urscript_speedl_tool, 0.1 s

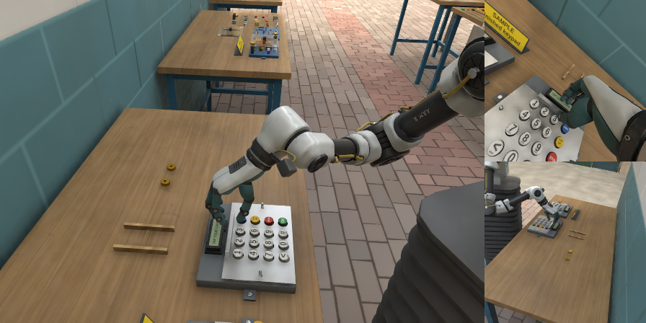R -12 522 535, -1 100 -10, -99 -2 -12, 22, tips 15 28 124, 21 65 125, 4 65 125, -13 65 122, -28 67 109. Base. Camera 608, 1 58 82, 100 -2 0

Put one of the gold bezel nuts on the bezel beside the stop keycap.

speedl(in_tool([0.000, 0.000, 0.000, 0.00, 0.00, 0.00]), a=5)
rq_move(193)
set_thumb([-0.005, -0.021, 0.010])
set_index([0.000, 0.030, 0.010])
set_middle([0.000, 0.000, 0.000])
set_ring([0.000, 0.000, 0.000])
set_little([0.000, 0.000, 0.000])
set_base([0.000, 0.000, 0.00])
